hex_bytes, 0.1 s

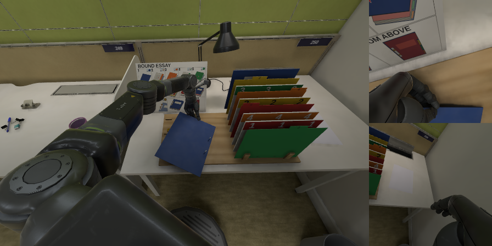R 595 124 -30, 0 100 0, 53 0 85, 96, tips 15 -12 123, 21 106 124, 4 106 125, -13 107 122, -28 104 102. L 67 582 528, 33 60 -73, 20 -80 -57, 0, tips 14 -43 123, 23 -50 124, 4 -54 126, -10 -44 56, -22 -41 50. Base. Head 32 48. Camera 628, -2 76 65, 100 2 0

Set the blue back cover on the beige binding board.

8008008008008008000008008008008008008008008008008008008008008008008067F57F48637F0806FFF7F184280D8007E78008057C081A800800800800800800800800800800800
